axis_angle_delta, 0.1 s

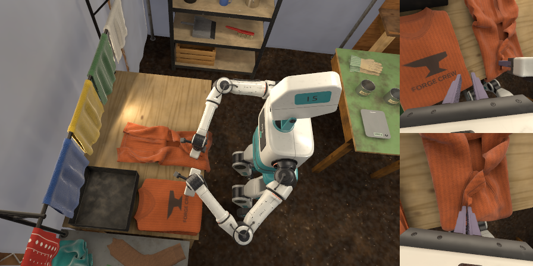R 451 18 837, 0 -14 -99, -31 -94 13, 4. L 478 223 926, 8 -27 -96, -19 -95 25, 30. Base. Camera 476 631 2304, -2 -46 -89, -100 -7 6

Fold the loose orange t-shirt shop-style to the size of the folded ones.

right position: 0.1 0.1 0.3; rotation: 0.77 0.06 0.63 0.8; gripper: 2.1
base: 0.0 0.0 0.0
